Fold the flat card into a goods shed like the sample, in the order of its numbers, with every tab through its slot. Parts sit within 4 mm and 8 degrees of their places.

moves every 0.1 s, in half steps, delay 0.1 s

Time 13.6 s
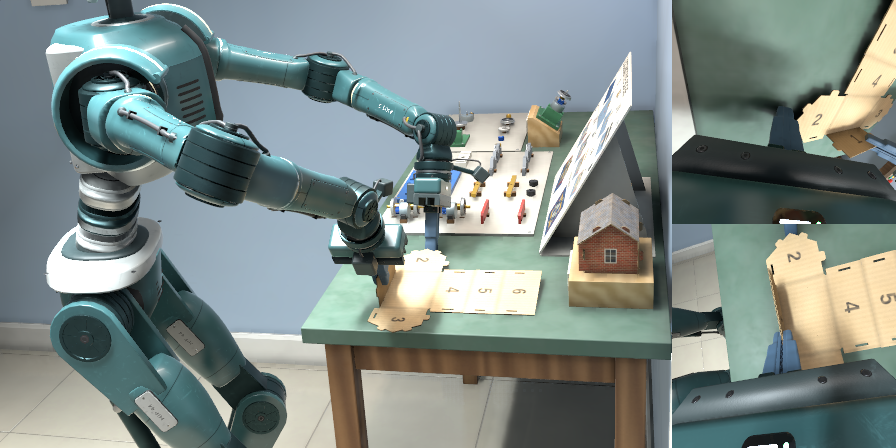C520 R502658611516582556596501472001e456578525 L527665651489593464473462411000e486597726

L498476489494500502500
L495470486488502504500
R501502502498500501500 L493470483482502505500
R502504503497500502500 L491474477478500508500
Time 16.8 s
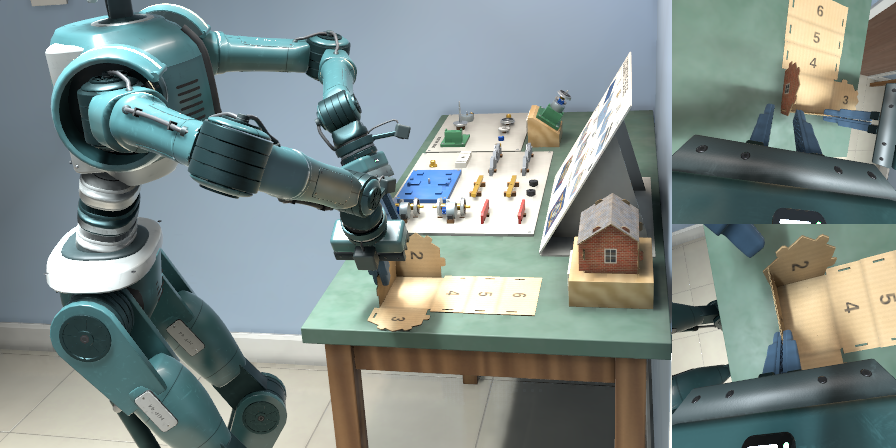C520 R502659612513586548596501472001e460577528 L511646636541587472464487407028e489588723

L508514487509488467500
L515518490502490467500
L523524491497494471500
L528526491493498473500
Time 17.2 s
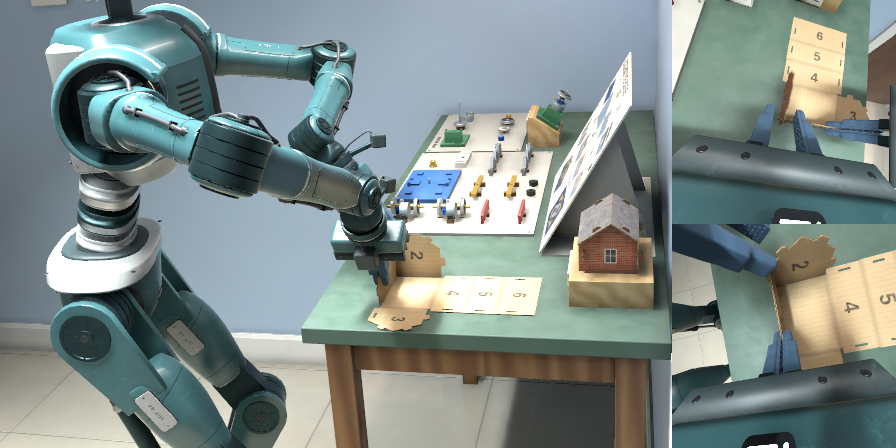C520 R502659612513586548596501472001e460577528 L513650633563575481471500404028e489593715

L528522491492500478500
L522520492495502486500
L515512497e499504496
L506504498499500498500e502496496
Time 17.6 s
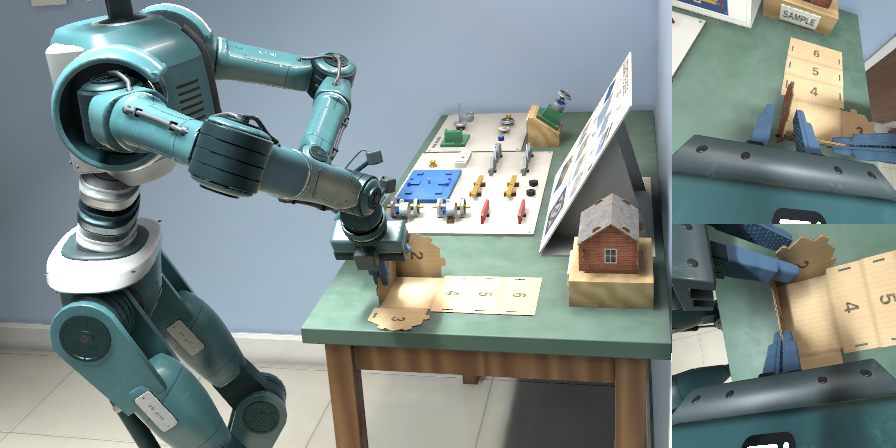C520 R502659612513586548596501472001e460577528 L518655632573565478471500404028e489596714

Re505498504
L500500500500500500472
hold
hold
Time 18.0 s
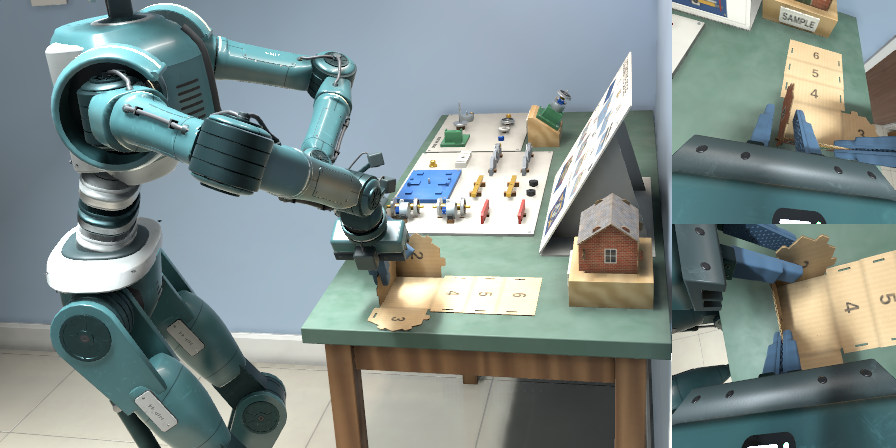C520 R502659612513586548596501472001e460576528 L518655631573564478471500404018e489595713

hold
hold
hold
hold
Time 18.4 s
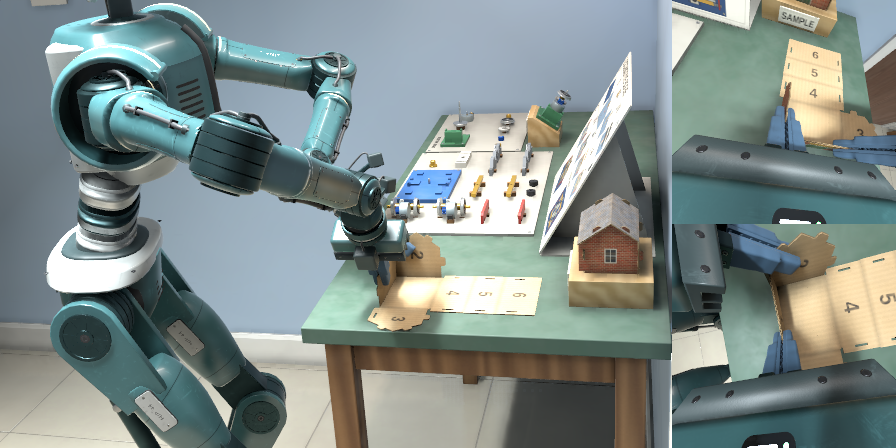C520 R502659612513586548596501472001e460576528 L518655631573564477471500404001e489595713

hold
R500506500500500500514
R498504497
R490500475
R485494450499500498500
R481494426
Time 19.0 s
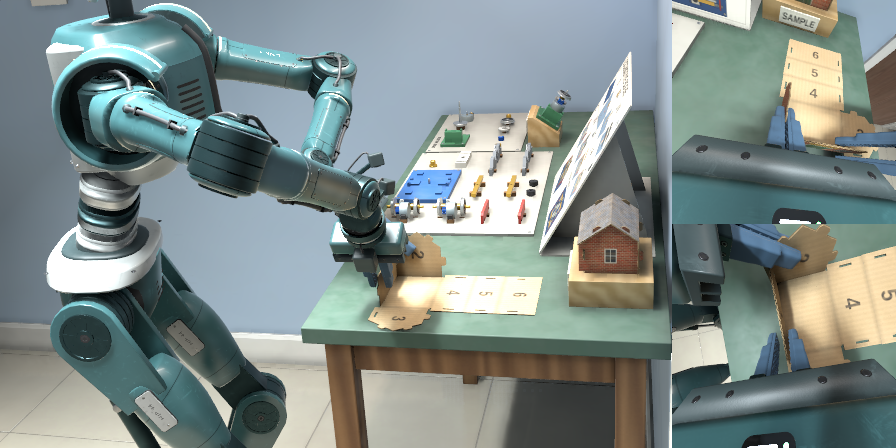C520 R501659608514587548596501472015e455576525 L519655632573564478471500404001e489595714

R480496412500500500485
R491498406 L500498500
R504502407 L500496500
R513510416 L500484500
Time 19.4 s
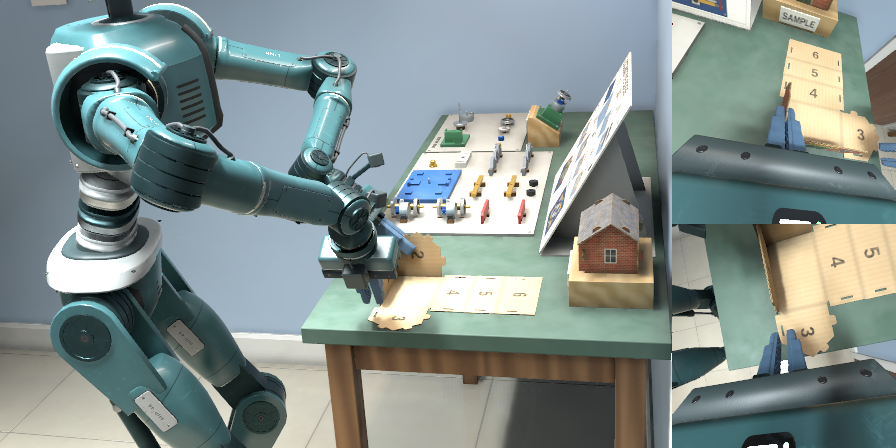C520 R498658589514587548596500472001e440576517 L518654632573564478471500404001e489595714

R517518433 L500474500
R516524463 L500468500
R513524491e522500507 L500470500
R510514510
